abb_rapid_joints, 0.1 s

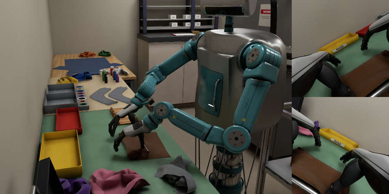R joints 51 32 -72 105 16 -63 80, 510 -63 35, 10 29 -95, 100 -1 10, 96, tips 15 -9 124, 21 102 125, 4 102 125. L joints 29 19 -40 104 12 -68 51, 516 67 36, 9 -29 -95, -100 1 -10, 96, tips 15 9 124, 21 -102 125, 4 -103 126. Torso joints 340. Base. Camera 749 1102 589, -27 -91 -31, -96 28 0
T_ROB_R: MoveAbsJ [51.4,32.4,-71.9,105.2,16.3,-62.6,80.5], vmax, fine, tool0;
T_ROB_R: g_MoveTo 95.9;
T_ROB_R: Set_thumb [15.0,-8.7,124.1];
T_ROB_R: Set_index [21.4,102.3,125.2];
T_ROB_R: Set_middle [3.8,102.1,125.4];
T_ROB_L: MoveAbsJ [29.5,19.1,-40.3,104.2,11.5,-67.5,50.6], vmax, fine, tool0;
T_ROB_L: g_MoveTo 95.9;
T_ROB_L: Set_thumb [14.7,8.6,124.1];
T_ROB_L: Set_index [21.2,-102.1,125.4];
T_ROB_L: Set_middle [4.1,-102.5,125.7];
Set_torso [339.6];
Set_base [0.0,0.0,0.0];

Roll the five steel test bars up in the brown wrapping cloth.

T_ROB_R: MoveAbsJ [50.9,32.8,-72.0,106.7,15.6,-63.4,80.9], vmax, fine, tool0;
T_ROB_R: g_MoveTo 95.8;
T_ROB_R: Set_thumb [14.6,-8.7,124.5];
T_ROB_R: Set_index [21.4,102.2,125.2];
T_ROB_R: Set_middle [3.9,102.3,125.4];
T_ROB_L: MoveAbsJ [28.4,19.5,-40.4,105.9,10.9,-68.3,51.1], vmax, fine, tool0;
T_ROB_L: g_MoveTo 95.8;
T_ROB_L: Set_thumb [14.7,8.7,124.5];
T_ROB_L: Set_index [21.2,-102.2,125.8];
T_ROB_L: Set_middle [4.1,-102.7,125.7];
